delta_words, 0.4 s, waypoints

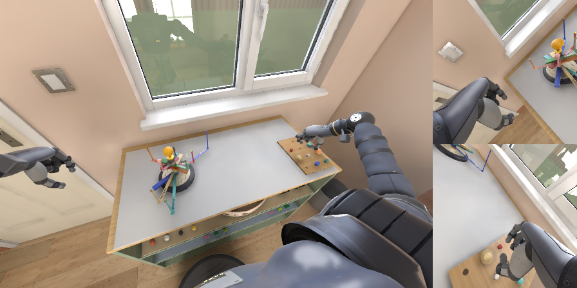R 433 513 483, -2 100 1, -76 -2 65, 15, tips 17 26 106, 17 68 107, 6 44 75, -10 40 66, -21 39 59. L -423 353 216, 0 100 2, 11 2 -99, 20, tips 15 -22 125, 15 -72 126, 6 -43 74, -10 -40 66, -21 -39 60. Base. Head -26 46. Camera 623, 0 72 70, 100 0 0

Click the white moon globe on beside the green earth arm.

R right 58 down 61 away 12 cw 2t500500500i500500500m500500500r500500500l500500500 L right 0 open 1t500501500i500500500m500500500r500500500l500500500 B500500500 E499500
